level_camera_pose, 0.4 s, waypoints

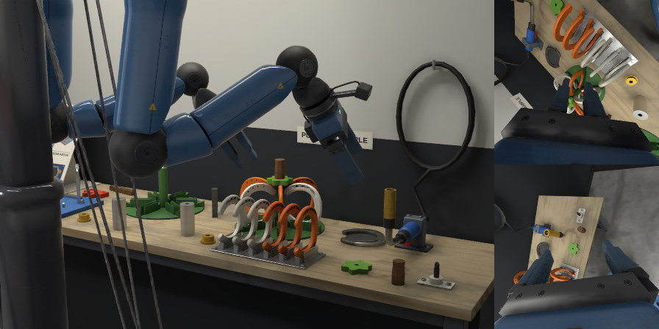R 202 274 1311, 51 83 24, -11 34 -94, 94. L -6 324 1593, 53 84 14, -85 52 10, 28. Base. Camera 544, 0 21 98, 100 1 0
R551568578551583524489534406094 L499581648553584514415552510028 B500500500

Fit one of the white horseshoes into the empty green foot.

L489593650542586527414529541028
